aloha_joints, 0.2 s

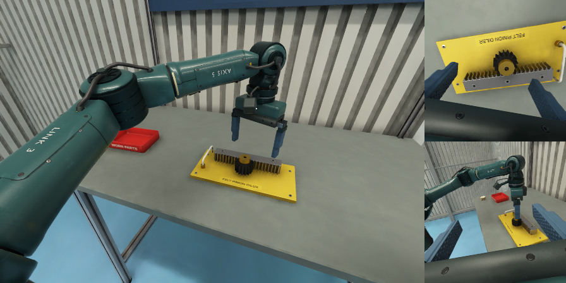R joints 37 39 22 120 -63 86 -22, 367 -228 295, 28 96 -7, 96 -27 10, 110. L joints 104 13 -90 64 -78 99 -150, 542 58 126, -1 0 -100, 38 93 0, 110. Torso joints 292. Base. Camera 114 29 383, 81 28 -52, 32 -95 0
[1.822, 0.227, -1.569, 1.122, -1.370, 1.736, -2.618, 1.00, 0.637, 0.673, 0.390, 2.087, -1.104, 1.508, -0.376, 1.00, 0.292, 0.000, 0.000, 0.000]

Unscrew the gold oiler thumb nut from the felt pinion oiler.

[1.815, 0.234, -1.573, 1.126, -1.374, 1.730, -2.605, 0.64, 0.638, 0.672, 0.390, 2.087, -1.105, 1.508, -0.376, 1.00, 0.292, 0.000, 0.000, 0.000]
